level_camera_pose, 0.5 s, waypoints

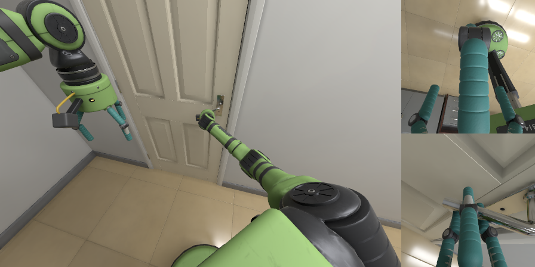R 47 486 706, 8 41 91, 44 -83 34, 24. L -235 252 274, 0 100 0, 86 0 51, 102. Camera 1455, 0 68 73, 100 0 0
R512622427508541591544417534024 L441563318500600500586500551102

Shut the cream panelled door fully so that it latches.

R510616429493533594574438528000 L442563320500600500586500551102
